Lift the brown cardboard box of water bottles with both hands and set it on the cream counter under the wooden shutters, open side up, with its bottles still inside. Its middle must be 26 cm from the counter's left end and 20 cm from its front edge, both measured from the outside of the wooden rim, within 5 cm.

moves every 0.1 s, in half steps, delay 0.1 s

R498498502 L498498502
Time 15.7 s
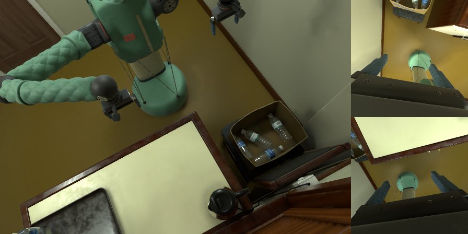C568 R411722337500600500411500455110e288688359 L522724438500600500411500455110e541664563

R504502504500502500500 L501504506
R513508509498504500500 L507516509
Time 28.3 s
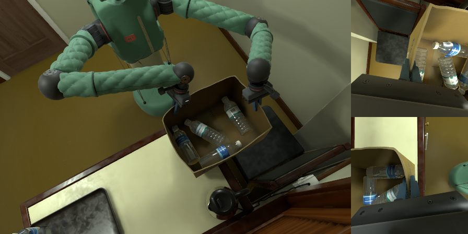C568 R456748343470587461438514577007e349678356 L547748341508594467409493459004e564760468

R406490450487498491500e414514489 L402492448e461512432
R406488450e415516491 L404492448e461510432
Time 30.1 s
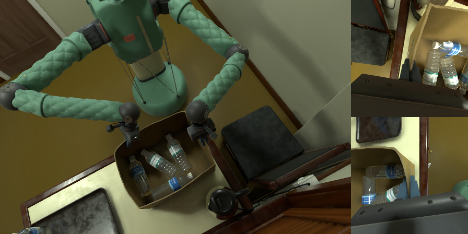C568 R400761311469586460437513577006e293693354 L491762310508594466409493459004e537764431

R502490504494500497500 L500492504500500500500
hold
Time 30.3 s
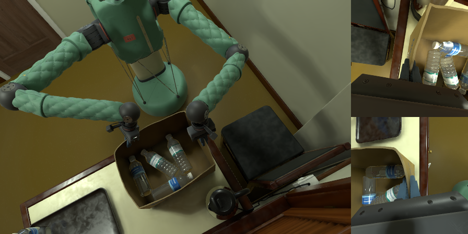C568 R400761311469586460437513577006e293693354 L491762310508594466409493459004e537765431

hold
hold
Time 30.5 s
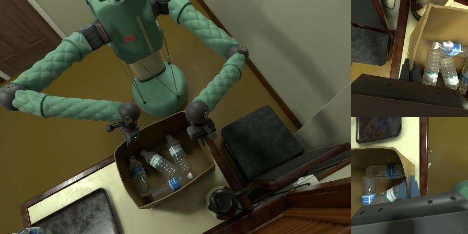C568 R400761311469586460438513577006e293693354 L491762309508594466409493459004e537765431

R502492504
R501488506 L501488506
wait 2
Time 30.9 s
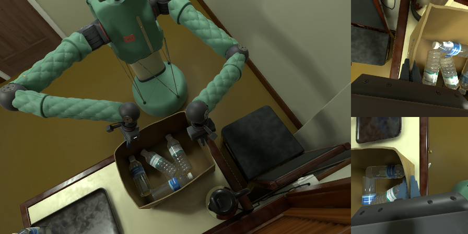C568 R400761311469586460438514577006e293693354 L491762309508594466409493459004e537765431

hold
hold
R502496504498500500524 L502500504498500500526
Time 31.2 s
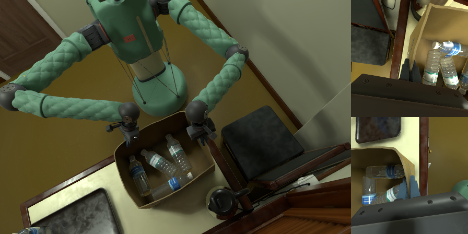C568 R400761311469586460438514577006e293693354 L491761310508594466409493459004e537764431

hold
hold
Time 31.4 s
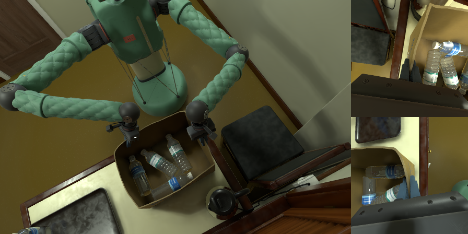C568 R400761311469586460438513577006e294693354 L491762310508594466409493459004e537765431

L500498502500500500500
R500500500500500500500
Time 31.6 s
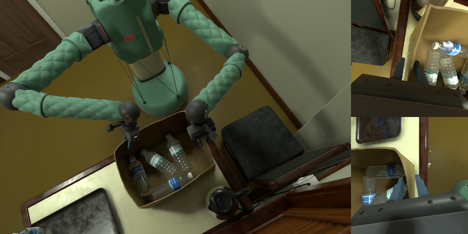C568 R400760312469586460438514577030e294693354 L491761310508593465409493459030e537765431

hold
R502496504500500500520 L500494504500500500520
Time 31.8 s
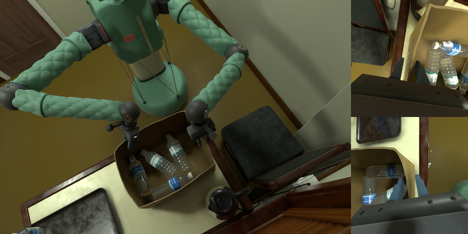C568 R400760311469586460438514577030e294693354 L491762310508594466409493459030e537765431

R507492509504500500500 L497486506
R512478517 L495472513
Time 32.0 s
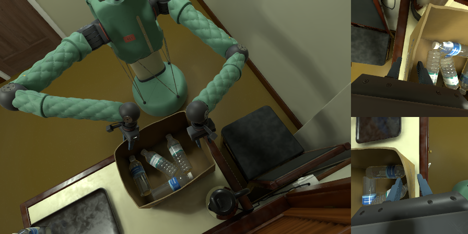C568 R400761311469586460438513577050e294693354 L491762310508594466409493459050e537765431

R516458522502500500500 L494452521e497474492
R521436530 L495430527e508444501
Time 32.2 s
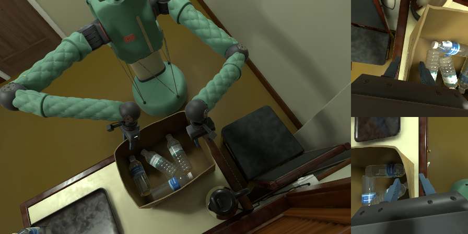C568 R402759312469587461438512577050e295692354 L491759310508594466409493459050e537764430

R526420537e522488498 L493414533e515416508
R530412541e535464508 L492404537e515406512
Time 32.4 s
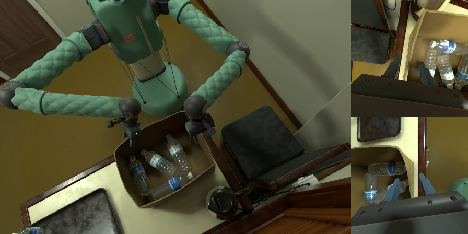C568 R404753315469587462438512577050e296689355 L490753313508594466409493459050e539758431

R530416537e540454514 L494408537e514404517
R526424533e535464510 L495422531e505426512
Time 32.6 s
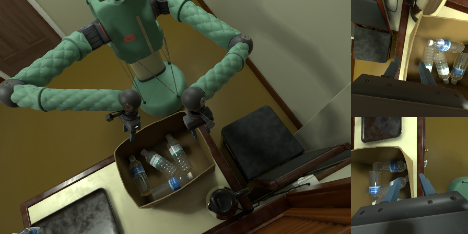C568 R407744319469587462438512577050e298686356 L489743317508593465409493459050e541747434

R519444526e528480503 L496438523e498450504
R514460517e524484503 L495458515e498460504
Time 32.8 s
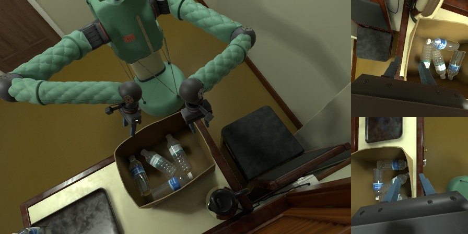C568 R409736323469587461438512577050e301681358 L488734320508593465409493459050e543738436

R509474511e523482506 L497472510e501466506
R505484510e519484504 L499482508e498482502
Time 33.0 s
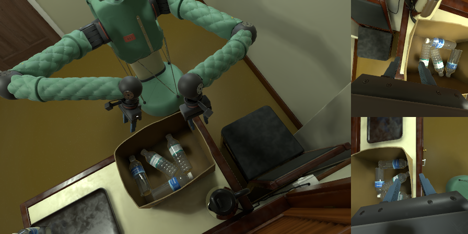C568 R411731325469587462438512577050e302678360 L488729321508594466409493459050e543732437

Re514494499 Le496496496
hold
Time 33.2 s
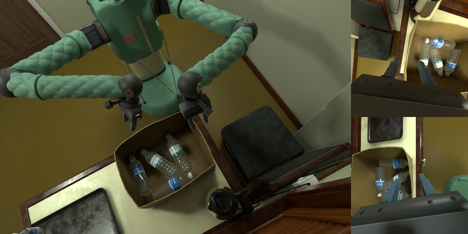C568 R412730325469587462438512577050e303676361 L488728322508594466409493459050e543729438

hold
hold
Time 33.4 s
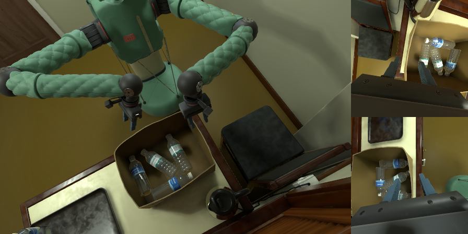C568 R412730325469587462438512577050e303675361 L488727322508594466409493459050e544729438

L500498504
R500496504
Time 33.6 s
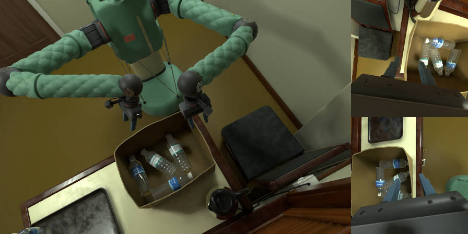C568 R412730325469587462438512577050e303675361 L488728322508594466409493459050e543729438

R503496506 L503498506
L503498506
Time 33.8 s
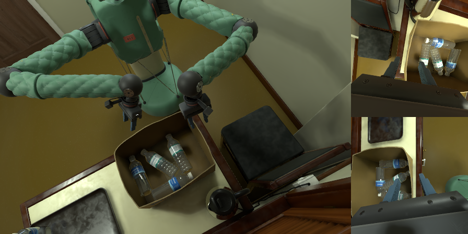C568 R412730325469587462438512577050e303675361 L488728322508594466409493459050e544729438

hold
L500496504
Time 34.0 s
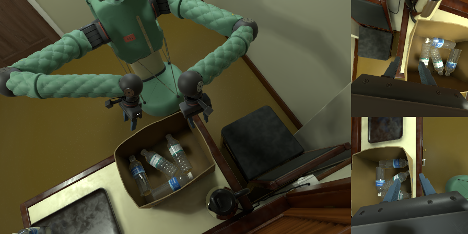C568 R412730326469587462438512577050e303675361 L488728322508594466409493459050e544729439

hold
hold
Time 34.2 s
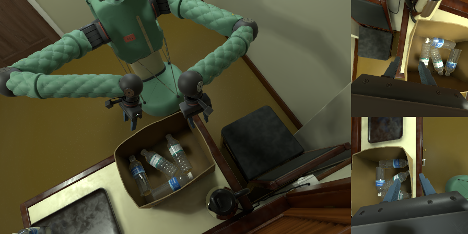C568 R412730326469587462438512577050e303675361 L488728322508594466409493459050e544729439

hold
hold
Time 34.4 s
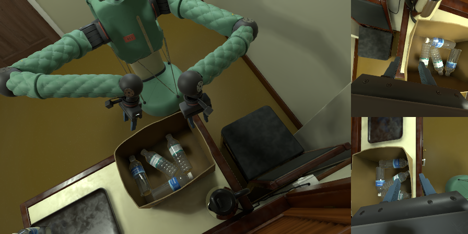C568 R412730326469587462438512577050e303675361 L488728322508594466409493459050e544729439

hold
hold
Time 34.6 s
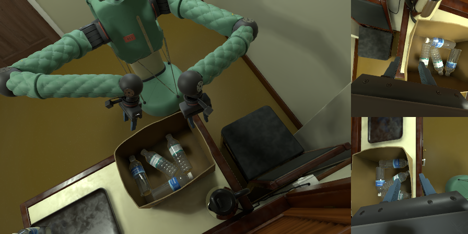C568 R412730326469587462438512577050e303675361 L488728322508594466409493459050e544729439

done
